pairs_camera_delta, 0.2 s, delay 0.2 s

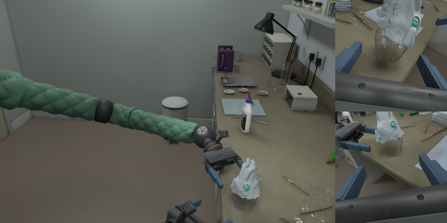R 120 277 765, 73 -10 68, 67 31 -67, 96. L 219 224 923, 38 61 -70, -92 17 -35, 100. Camera 650, 0 -90 -43

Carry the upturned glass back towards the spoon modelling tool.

R: position x=+0 y=+0 z=+0 | L: position x=+16 y=+26 z=-30 rotation rx=+0.0 ry=+0.0 rz=-0.1 grip=-6
